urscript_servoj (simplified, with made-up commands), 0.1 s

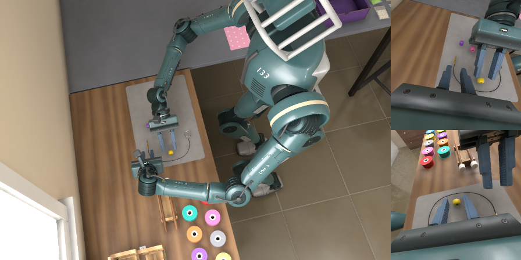R joints 54 23 -75 85 -86 44 -47, 463 78 36, 1 80 -60, 100 -1 0, 34. L joints 47 24 -38 65 -88 81 -75, 548 95 60, -5 -78 -63, -100 7 0, 22. Torso joints 365. Base. Camera 442 662 1444, -6 -41 -91, -97 24 -4
right: servoj([0.9448, 0.4055, -1.3077, 1.4853, -1.5086, 0.7671, -0.8286])
right: rq_move(177)
left: servoj([0.8277, 0.4256, -0.6713, 1.1346, -1.5366, 1.4222, -1.3130])
left: rq_move(205)
set_torso([0.365])
set_base([0.000, 0.000, 0.0000])

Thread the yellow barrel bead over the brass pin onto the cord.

right: servoj([0.9410, 0.4024, -1.3083, 1.4800, -1.5094, 0.7636, -0.8324])
left: servoj([0.8267, 0.4274, -0.6702, 1.1376, -1.5363, 1.4215, -1.3105])
